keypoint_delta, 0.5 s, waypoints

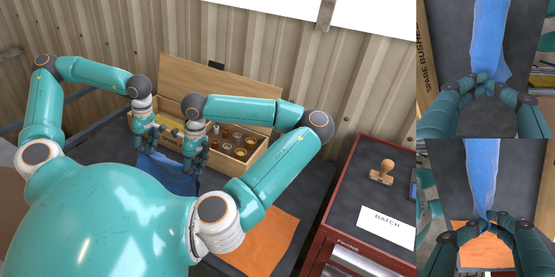R -26 648 654, -1 100 -1, 55 1 84, 0, tips 0 -6 143, 12 7 145, -12 7 146. L -185 652 759, 0 100 0, -54 0 -84, 0, tips 0 9 143, 12 -3 146, -12 -5 144. Base. Camera 789, 1 62 78, 100 -2 0

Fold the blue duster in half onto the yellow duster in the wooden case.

R478500525t500508497i500493497m500492497 L476499525498500498504500505t500493497i500507496m500504498 B500500500
